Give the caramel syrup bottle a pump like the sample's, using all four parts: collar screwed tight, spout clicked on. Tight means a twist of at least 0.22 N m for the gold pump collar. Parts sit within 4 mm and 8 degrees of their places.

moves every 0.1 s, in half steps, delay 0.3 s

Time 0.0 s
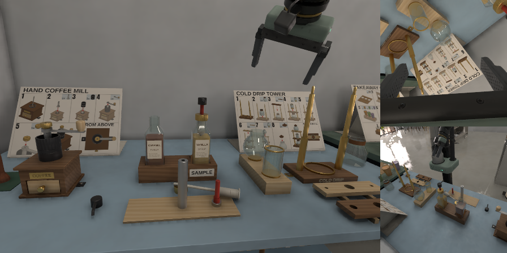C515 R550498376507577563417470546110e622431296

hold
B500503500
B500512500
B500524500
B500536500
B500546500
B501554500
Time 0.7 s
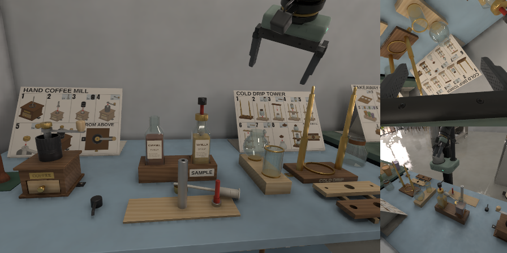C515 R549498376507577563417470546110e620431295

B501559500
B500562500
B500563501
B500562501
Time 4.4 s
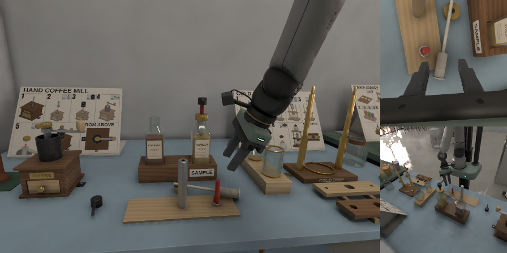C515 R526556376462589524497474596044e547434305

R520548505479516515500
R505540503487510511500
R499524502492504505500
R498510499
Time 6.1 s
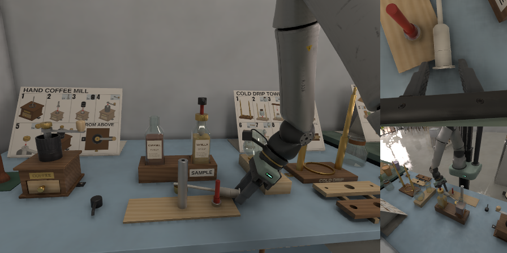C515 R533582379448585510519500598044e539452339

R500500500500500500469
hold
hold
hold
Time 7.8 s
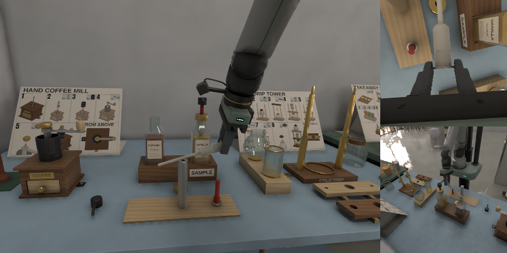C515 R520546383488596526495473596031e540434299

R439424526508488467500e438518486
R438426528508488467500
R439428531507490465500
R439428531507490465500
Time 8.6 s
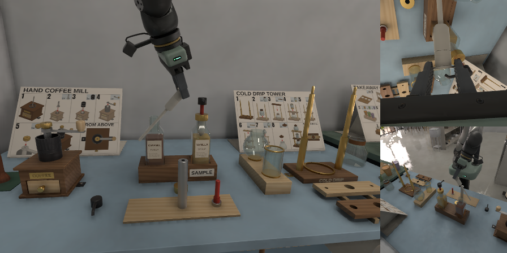C515 R493511395529586541464470588031e517441291

R457440537502492466500
R463444538501492463500
R467448536501492463500
R473458533500492465500
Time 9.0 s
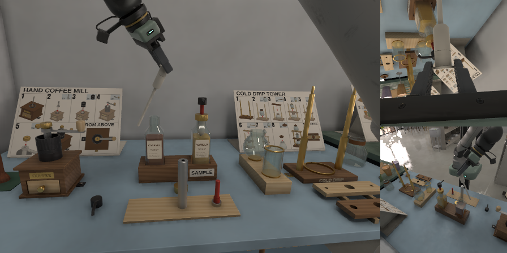C515 R481495402547575547451479584031e502451296

R480468530499494467500
R488488523499496471500
R496504514499496478500
R501506505498498487500
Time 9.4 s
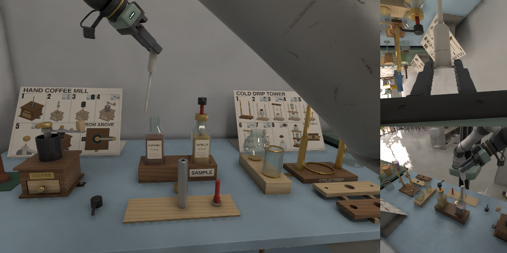C515 R474484409563559551442492581031e491462306

hold
hold
R502502501
hold
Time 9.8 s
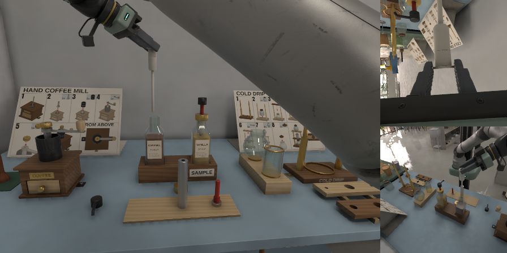C515 R473483411569550552440500580031e487469311

hold
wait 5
R502528501
R502558501
R500584500e481512477
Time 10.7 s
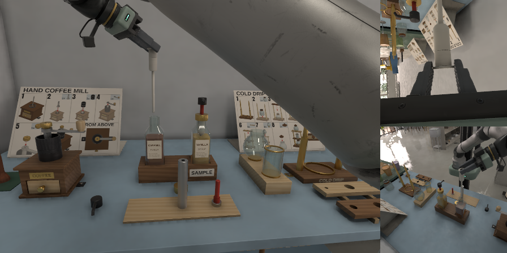C515 R473483412569550552440500580031e487469311

R499598497e477518477
R501600498e480520483
R500592500e483522490
R500574500e485520493
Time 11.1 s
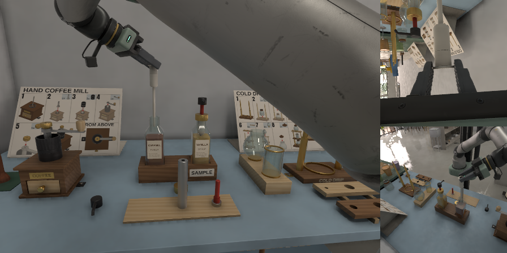C515 R473498412569550552440500580031e485470308

R498560499e489518495
R500556500e489518498
R500560500e487522499
R498552499
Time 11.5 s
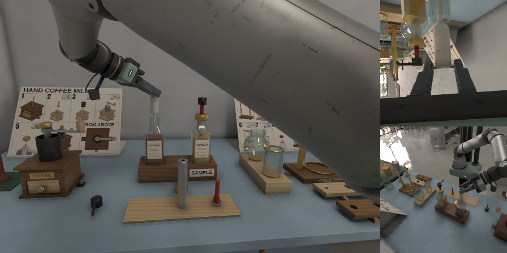C515 R473515412569550552440500580031e481475305

R500540500
R500522500
hold
R500500500
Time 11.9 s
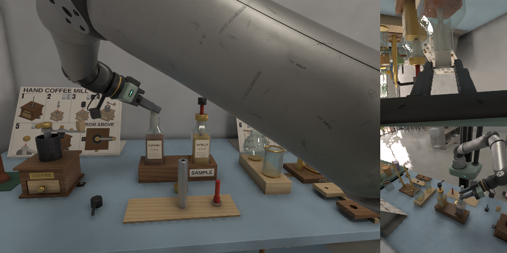C515 R473527412569550552440500580031e478480305

hold
R500500500500500500513
hold
hold
hold
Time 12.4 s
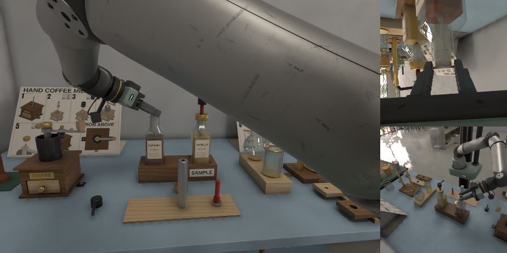C515 R473530412569550552440500580031e477481305

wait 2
R494488494500500507500
R490478485501502514500
R502482478500504523500
R516496477499506532500
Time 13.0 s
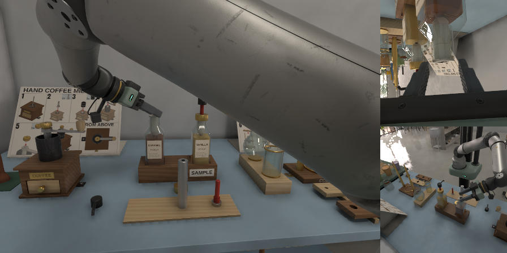C515 R473530412569550552440500580044e477481305

R530506474500508535500
R535514472500508535495
R540518473499508537500
R543520472497508536495e548444478
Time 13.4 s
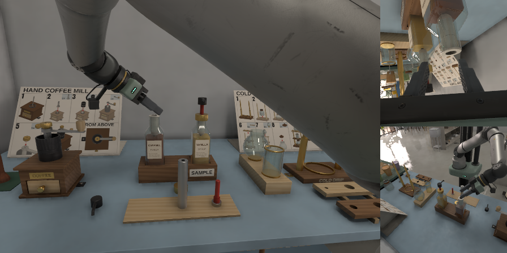C515 R474527408561562550443490582044e483471302

R544524470497510536500
R542526469497510536500
R544526470495510535500
R542526469493510535500
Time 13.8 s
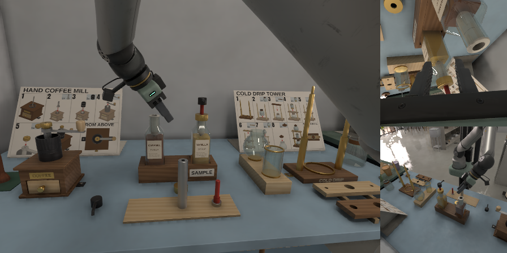C515 R483531402545577546453476585034e493458296

R540526468493512535500
R540526468494512534500
R539528467492510533500
R540528468491512534500
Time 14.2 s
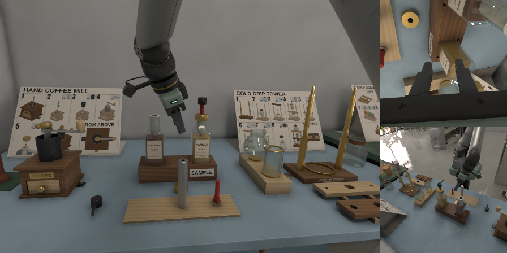C515 R492537395525588540467468589034e507447295

R539528470491512534500
R536528468489512533500
R536528468487512532500
R535528470487512532500
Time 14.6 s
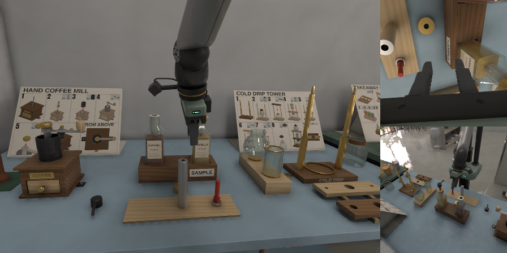C515 R502544387502594533487468594034e523438296

R533528469487512532500
R531528468486512531500
R529530468484512530500
R527530472483510532500
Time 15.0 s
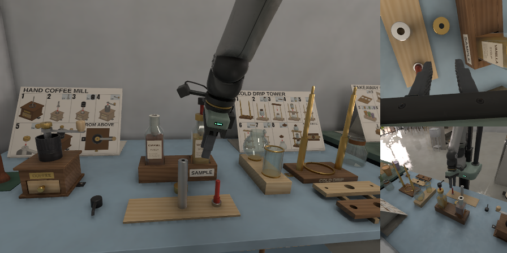C515 R509550381483595526501474597034e537435300

R523530474483510532500e499510537
R518532478484512530500
R507532485489508522500
R499528495494504513500
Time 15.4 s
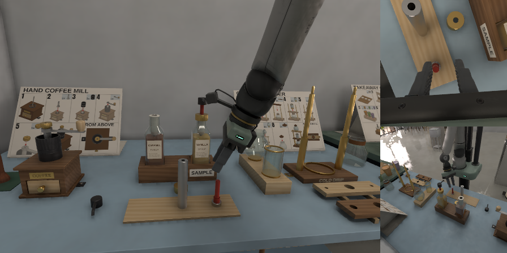C515 R517557373460590516516490598034e544435305

R497516498496502507500
R500506500
hold
hold
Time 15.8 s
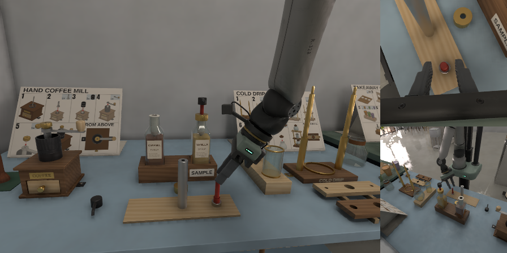C515 R518564371448585512522500597034e541438314

R496516500
R490530501
R490534501
R493528500
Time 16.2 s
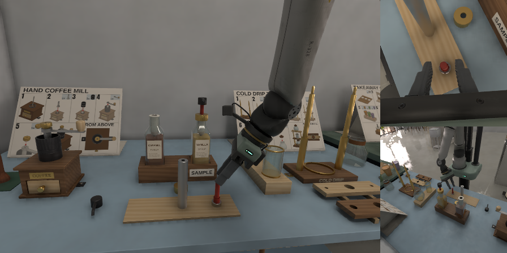C515 R518564371448585512523500597034e541438315

R496516500
hold
R500500500
R500500500500500500466
